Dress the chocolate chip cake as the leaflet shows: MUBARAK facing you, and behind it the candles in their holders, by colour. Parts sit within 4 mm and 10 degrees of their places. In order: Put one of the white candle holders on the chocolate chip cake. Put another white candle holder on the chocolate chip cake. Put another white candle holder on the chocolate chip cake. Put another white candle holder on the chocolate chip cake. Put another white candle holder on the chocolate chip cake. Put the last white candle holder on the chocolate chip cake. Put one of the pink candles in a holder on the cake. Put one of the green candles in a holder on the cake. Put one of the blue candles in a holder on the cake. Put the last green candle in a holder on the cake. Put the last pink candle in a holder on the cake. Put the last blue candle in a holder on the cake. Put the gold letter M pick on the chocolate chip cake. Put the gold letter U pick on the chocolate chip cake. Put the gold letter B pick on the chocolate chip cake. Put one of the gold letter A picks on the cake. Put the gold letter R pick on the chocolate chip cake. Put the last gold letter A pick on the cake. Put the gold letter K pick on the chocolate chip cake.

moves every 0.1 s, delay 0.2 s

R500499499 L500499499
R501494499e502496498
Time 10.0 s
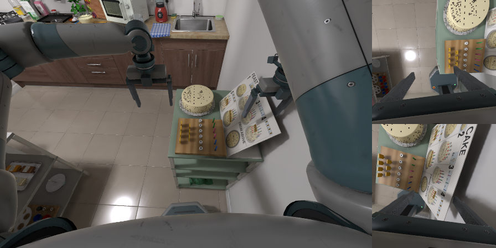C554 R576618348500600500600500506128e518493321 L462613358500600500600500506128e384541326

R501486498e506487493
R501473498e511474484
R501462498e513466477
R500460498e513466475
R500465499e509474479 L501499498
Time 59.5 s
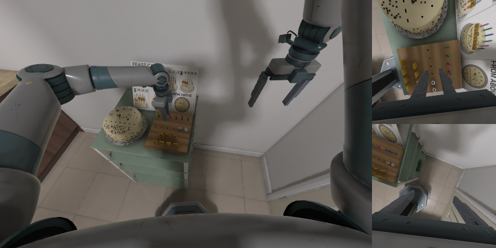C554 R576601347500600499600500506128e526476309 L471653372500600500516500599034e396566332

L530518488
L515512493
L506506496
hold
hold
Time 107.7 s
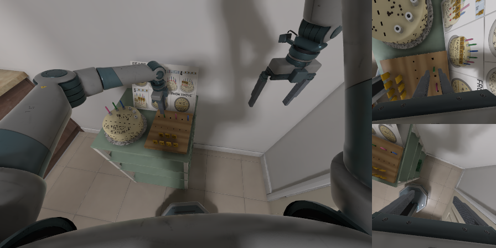C554 R576601347500600499600500506128e526476309 L461660390500600500516500599028e402571333

hold
L500499499
L499500499
hold
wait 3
L499508498
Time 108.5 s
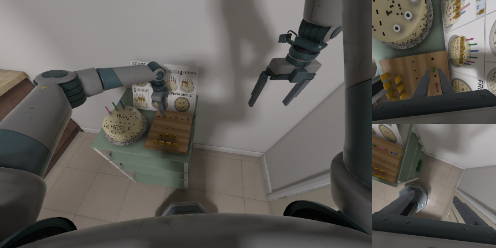C554 R576601347500600499600500506128e526476309 L461661390500600500516500599028e402572333

L499517498
L499524498e508513500
L500522499
L500514499
hold
L501501499
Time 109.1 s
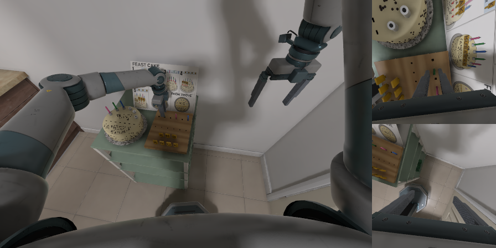C554 R576601347500600499600500506128e526476309 L461667390500600500516500599028e403575333

hold
hold
L500499499
L500499499500500500472
hold
hold
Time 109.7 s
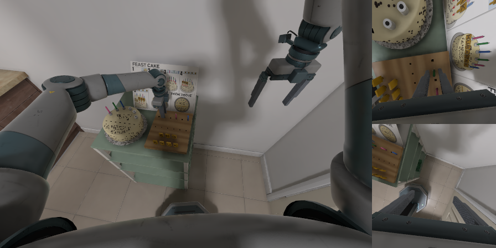C554 R576601347500600499600500506128e526476309 L461669390500600500516500599028e403576333

hold
L500494498
L500485498
L497473499
L492463499
L479458500
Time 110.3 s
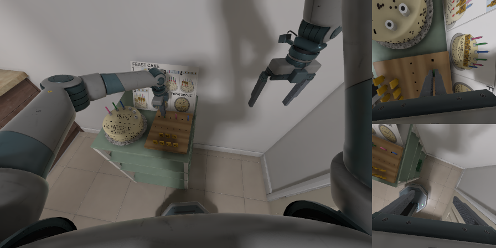C554 R576601347500600499600500506128e526476309 L461667390500600500516500599006e403575332

L462458501e470475492
L447462502e465476489
L438467503e462480485
L434472503e461483482
L432476503
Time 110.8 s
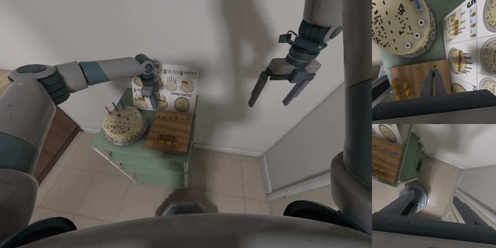C554 R576601347500600499600500506128e526476309 L448651391500600500516500599006e393566330

L432480503
L434484502
L442491502
L456499501
L472503501
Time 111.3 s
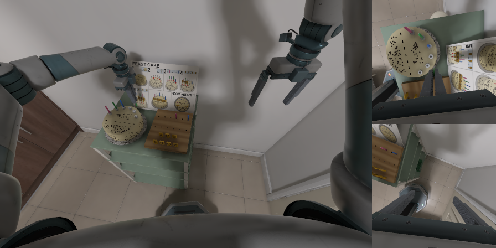C554 R576600347500600499600500506128e526476309 L420642393501600500516500599006e377560322

L487503500
hold
hold
hold
hold
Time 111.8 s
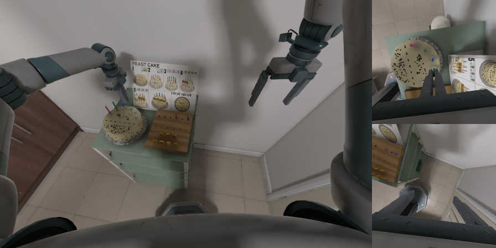C554 R576600347500600499600500506128e526476309 L410643393500600500516500599006e372560318

hold
hold
L502498499
hold
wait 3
L502500499
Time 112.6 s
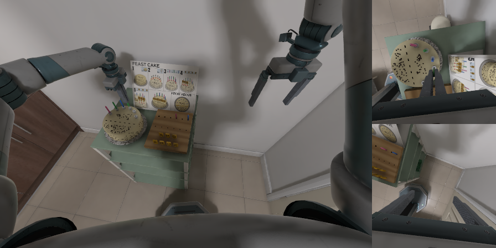C554 R576600347500600499600500506128e526476309 L410642393500600500516500599006e372560318

L502502499e504500502
L502504499e504500502
L501505499
L501506499
L501505499
L501505499
L501505498
